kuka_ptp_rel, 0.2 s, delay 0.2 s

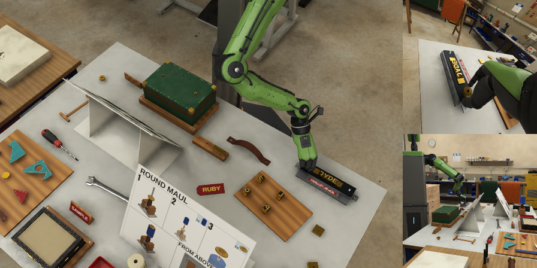R joints -37 53 103 -56 104, 288 -501 867, 11 0 -99, 42 -91 4, 20, tips 15 22 125, 15 71 125, 6 44 72, -10 41 65. Torso joints 848. Base. Camera 139 -1359 2150, -16 56 -81, 96 27 -1

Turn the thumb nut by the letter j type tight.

PTP_REL {A1 -2.52, A2 3.06, A3 -2.19, A4 11.89, A5 -16.54}
GRIP(19.9)
SET_middle({middle_x 0.0, middle_y -0.2, middle_z 1.1})
